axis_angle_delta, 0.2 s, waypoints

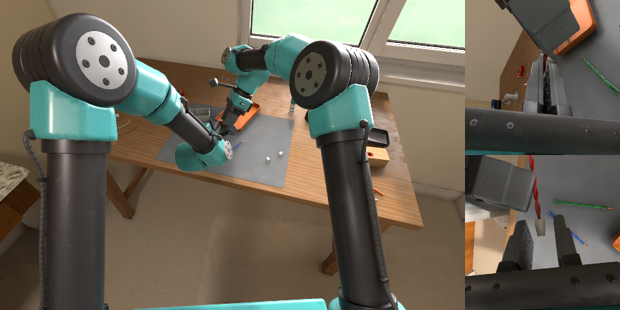R 681 -19 156, -27 48 -84, 96 12 -25, 28. L 657 30 151, 92 -29 -25, -33 -27 -91, 4. Camera 48 -4 696, 66 -3 -75, -5 -100 0

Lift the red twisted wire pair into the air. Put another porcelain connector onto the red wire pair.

right position: -0.1 0.0 -0.1; rotation: 0.95 0.17 -0.27 9.3
left position: 0.0 0.1 0.1; rotation: -0.18 0.96 -0.22 4.6; gripper: 0.0
